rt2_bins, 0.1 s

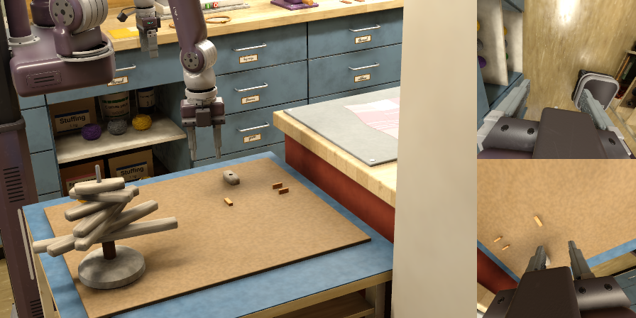R 257 -428 123, -1 -1 -100, -95 32 0, 44. L 398 503 129, 0 0 -100, 0 -100 0, 94. Base. Camera -216 -1813 737, 34 85 -40, 92 -39 -5

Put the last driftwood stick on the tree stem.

0 143 135 120 127 128 146 129 128 128 128 128 128 128 0 128 128 128
